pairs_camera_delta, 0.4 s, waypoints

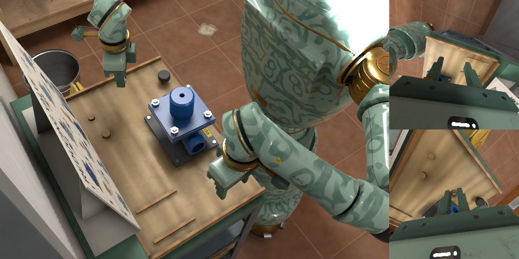R -185 -127 991, -5 53 85, -1 -85 53, 16. L 77 113 805, -4 54 84, -78 51 -36, 50. Base. Camera 898, 4 -53 -84

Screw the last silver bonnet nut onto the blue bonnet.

R: position x=+91 y=-23 z=-71 rotation rx=+1.2 ry=-14.4 rz=-23.3 grip=-16 | L: position x=+0 y=+0 z=+0 | base forward=+0 left=+0 turn_left=+0.0
